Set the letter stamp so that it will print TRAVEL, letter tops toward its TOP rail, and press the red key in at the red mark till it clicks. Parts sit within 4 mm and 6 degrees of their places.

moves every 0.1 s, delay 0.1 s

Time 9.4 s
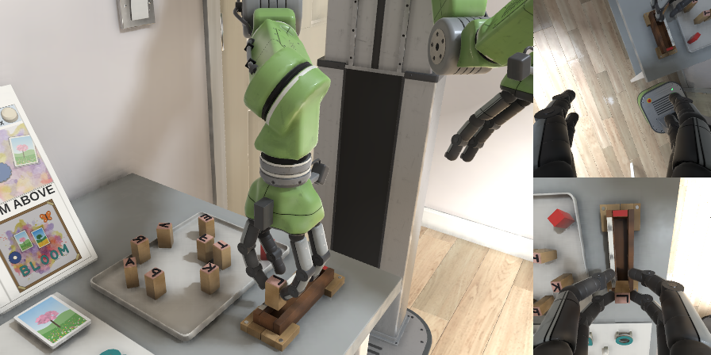C527 R503603380500600501581500441017t518483647i518516647m482517647r482483647e500529456 L574569389475596484447500585126t518574647i518426647m482426647r482574647e583546467

R499505501
R499506501
R499507500
R499508500r500507498
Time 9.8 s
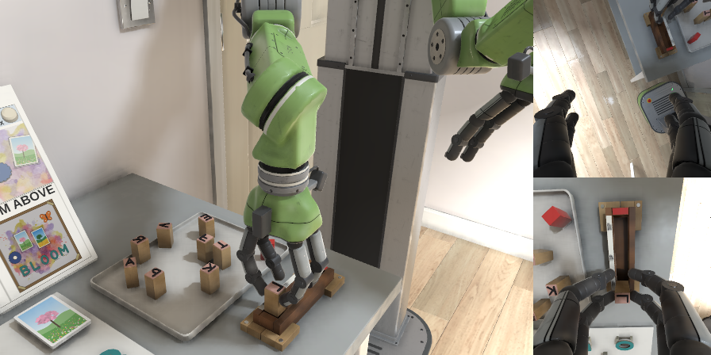C527 R503606380501600501581500441017t518483647i518516647m482517647r482483647e499529456 L575569389475596484447500585126t518574647i518426647m482426647r482574647e583546467

R499508501m500493498
R499505500
R499503501
hold
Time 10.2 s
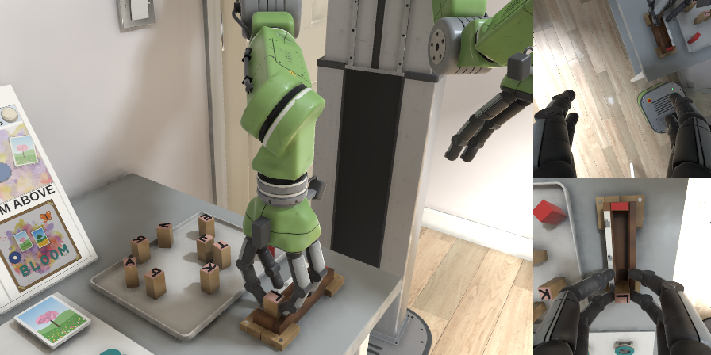C527 R503609380501600501581500441017t518483647i518516647m482517647r482483647e499529455 L575569389475596484447500585126t518574647i518426647m482426647r482574647e583546467

hold
R500499501t500499500i500501500m500494498r500506498
Rt500494500i500507500m500500498r500500499
Rt500490500i500511500m500506498r500494499
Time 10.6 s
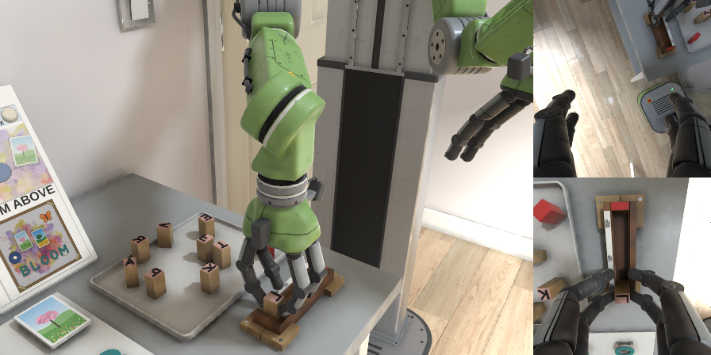C527 R503609380501600501581500441018t518483647i518517647m482517647r482483647e499529454 L575569389475596484447500585126t518574647i518426647m482426647r482574647e583546467

Ri500509500m500507499r500492499
Rm500508500r500492500
Rm500506501
Rr500497501
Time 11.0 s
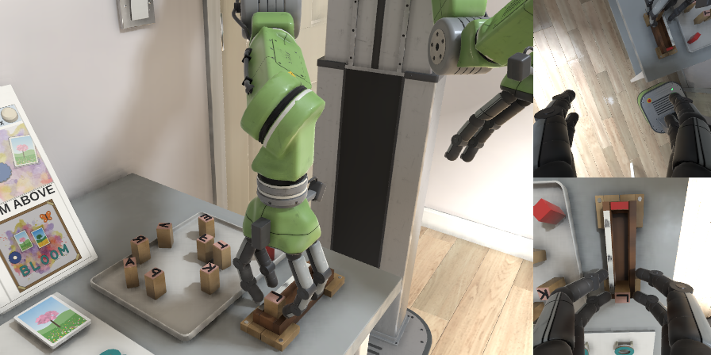C527 R503609380501600501581500441037t518473647i518527647m482525645r482475646e499529454 L575569389475596484447500585126t518574647i518426647m482426647r482574647e583546467

hold
hold
R499489501t500501500i500499500
R499479502499498500500t500505498i500493498m500494499r500507498
R496476507498489499500t500502500i500498500m500499501r500502500
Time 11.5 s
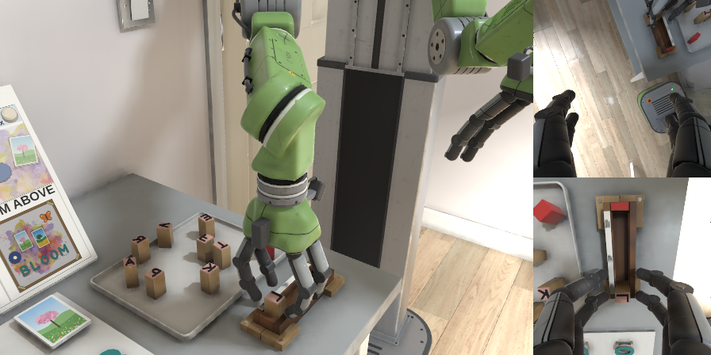C527 R503608380501600501581500441038t518473647i518527647m482527646r482473647e499529455 L575569389475596484447500585126t518574647i518426647m482426647r482574647e583546467

R493481513497478497500t500504499i500495499m500496499r500505499
R487486519495470497500t500498501i500502501m500501501r500498501
R484491525494465497500
R482495528493463497500
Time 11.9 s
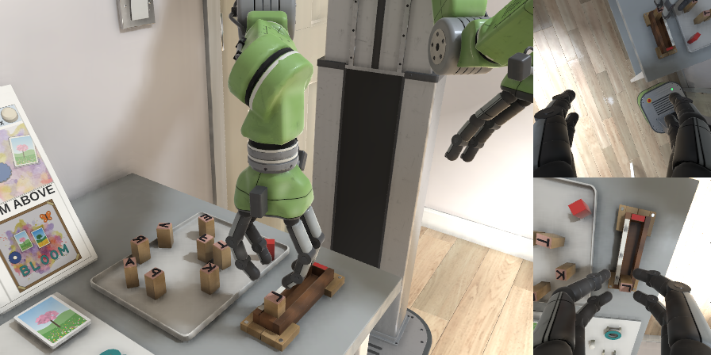C527 R500600383504600496593495464030t518477646i518523646m482524646r482477646e497532463 L575569389475596484447500585126t518574647i518426647m482426647r482574647e583546467

R481498528493463498500i500501500r500499500
R481500528492464499500
R482502528491464500500
R482503528491464500500
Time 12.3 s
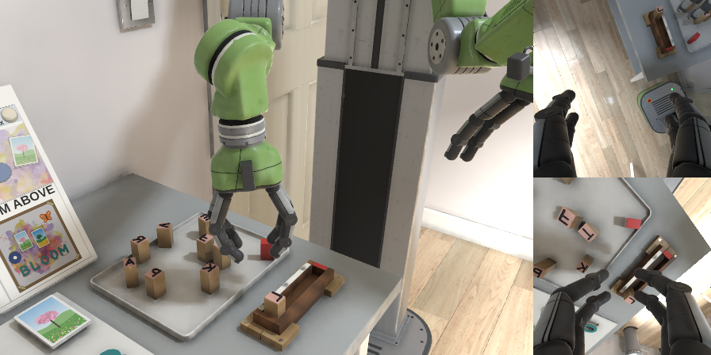C527 R493598394511599489598491516034t518475647i518525647m482525647r482475647e494538478 L574569390475596484447500585126t518574647i518426647m482426647r482574647e583546466

R482504527491465501500
R485505522492470501500
R489506517493477501500
R493507511496487501500
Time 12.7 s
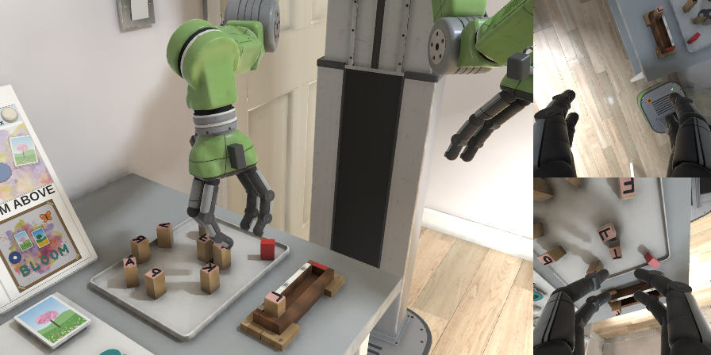C527 R487600404517597483580497560034t518475647i518525647m482525647r482475647e492542491 L574569390475596484447500585126t518574647i518426647m482426647r482574647e583546466

R496507507
R498504503
hold
hold
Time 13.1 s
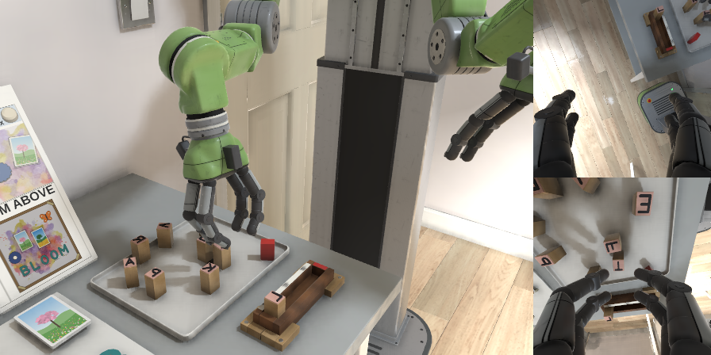C527 R485602407518597481572500569034t518475647i518525647m482525647r482475647e492543494 L574569389475596484447500585126t518574647i518426647m482426647r482574647e583546466

hold
R500505501
R500511501
R500515501
R500513501t500503500i500497500m500497500r500503500
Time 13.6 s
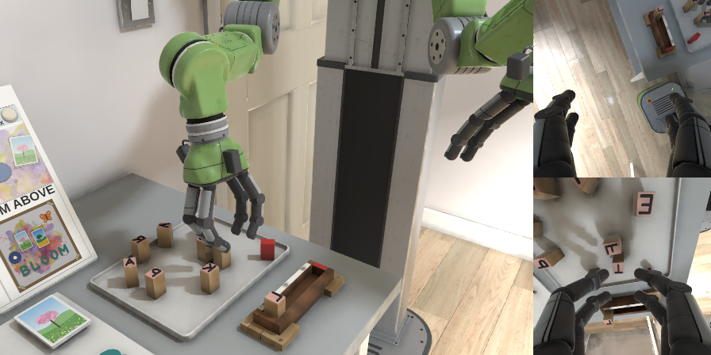C527 R484605407518597482572500569034t518475647i518525647m482525647r482475647e492544494 L574569390475596484447500585126t518574647i518426647m482426647r482574647e583546466

R499509500t500504499i500494499m500494499r500505499
R498505499t500514496i500481494m500481494r500519494
R498502499t500504500i500497500m500496500r500503500
R498501500t500502502i500499502m500498502r500501502
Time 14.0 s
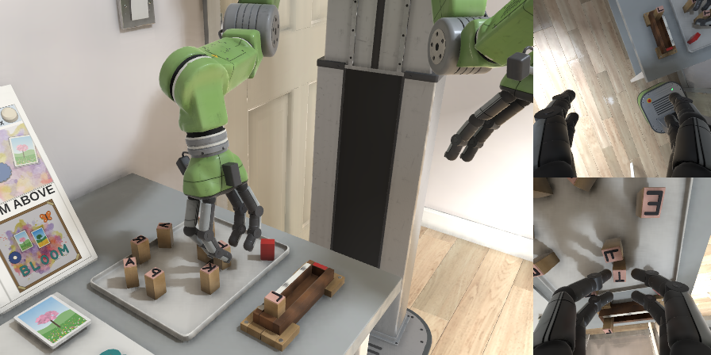C527 R484609407518597482572500569020t518481645i518517645m482518645r482482645e491545493 L574569389475596484447500585126t518574647i518426647m482426647r482574647e583546466

Rt500496502i500505503m500501503r500499503
R500501500t500497500i500503501m500498501r500503501
Rt500511496i500485494m500486494r500513495
R500500501t500525489i500467483m500470483r500529484
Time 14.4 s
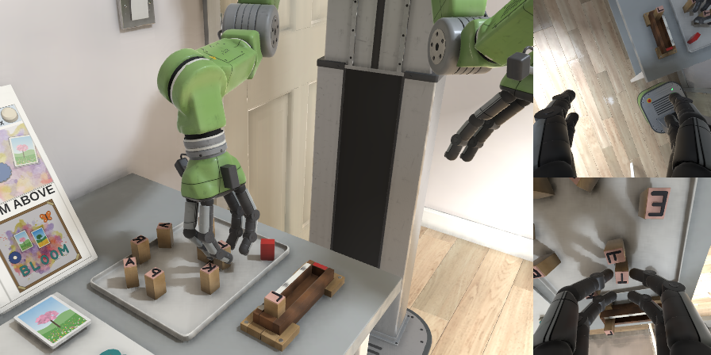C527 R484610406518597481572500569023t518480647i518519647m482515647r482485647e491545493 L574569390475596484447500585126t518574647i518426647m482426647r482574647e583546466

Rt500500501i500501501m500502501r500498501
Rt500509496i500485494m500491497r500509497
R500497501t500520490i500471484m500477487r500524487
R500489501t500523488i500467481m500473483r500528483
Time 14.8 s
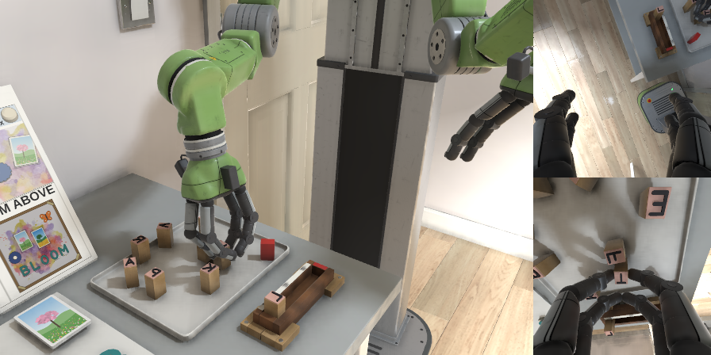C527 R484610406518597481572500569014t518484646i518514646m482506644r482493644e491545493 L574569389475596484447500585126t518574647i518426647m482426647r482574647e583546466

R500480501500499500500t500521490i500470484m500476486r500524486
R501473501500495501500t500518491i500473486m500479488r500521488
R501471501499490503500t500517493i500475488m500481490r500519490
R502477500499480506500t500516493i500477489m500482491r500518491
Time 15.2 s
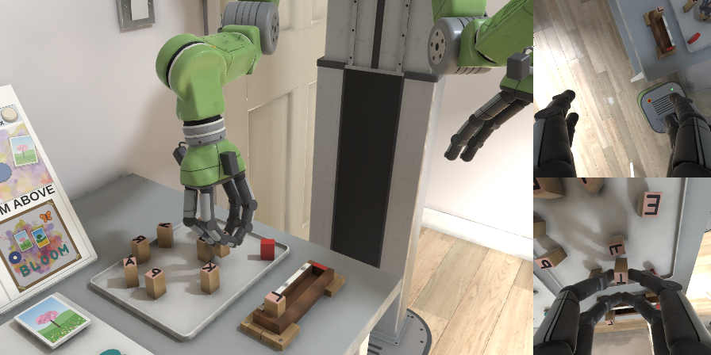C527 R484603406518597482570500571012t518485645i518513645m482505643r482495643e491543493 L574569389475596484447500585126t518574647i518426647m482426647r482574647e583546466

R504484499499470509500t500515493m500483491r500517491
R506489498499465510500t500514494i500479491m500484492r500516492
R508491498499464509500i500480492m500486493r500515493
R510492498500464509500t500513495i500481492r500514493
